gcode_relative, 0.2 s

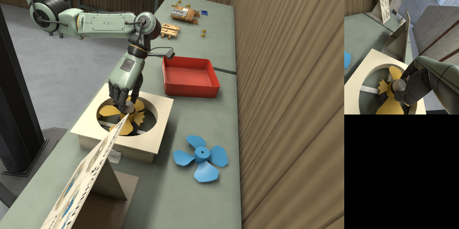R 494 -208 127, 0 0 -100, -42 -91 0, 21, tips 19 29 149, 20 85 151, 8 53 90, -13 48 79. Camera 596 -814 657, 6 74 -67, 99 5 15

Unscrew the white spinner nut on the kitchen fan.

G91 G1 X0.0 Y0.6 Z0.3 A-0.2 B-0.1 C17.0 S4.4
M100 (thumb) 0.9 5.7 -1.9
M100 (index) 1.9 -11.7 -2.8
M100 (middle) 0.9 -0.2 -2.0
M100 (ring) 0.0 0.0 -1.1
